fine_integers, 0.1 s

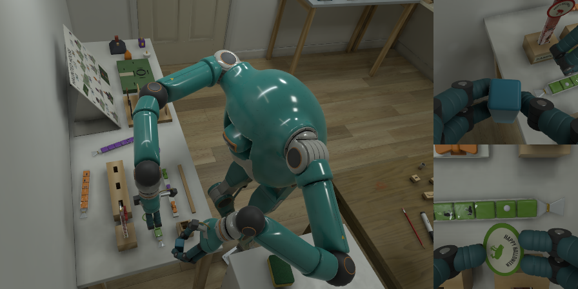R 526 101 77, -1 -1 -100, 17 99 -1, 26, tips 0 -24 130, 12 18 131, -12 19 131. L 509 271 172, 59 -38 -72, -54 -84 0, 17, tips 0 17 145, 12 -18 147, -12 -18 146. Base. Camera 714 620 1040, -42 -53 -74, -85 51 11
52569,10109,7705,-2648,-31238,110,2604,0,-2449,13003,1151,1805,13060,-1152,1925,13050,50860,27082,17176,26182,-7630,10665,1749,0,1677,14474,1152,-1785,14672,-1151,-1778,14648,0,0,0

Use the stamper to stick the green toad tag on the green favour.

52305,10210,6905,-2784,-31225,110,1151,0,-2035,12846,1151,1518,12948,-1152,1562,12928,50856,27086,17171,26181,-7628,10663,276,0,-1060,13012,1152,577,13721,-1151,617,13647,-2,-7,0
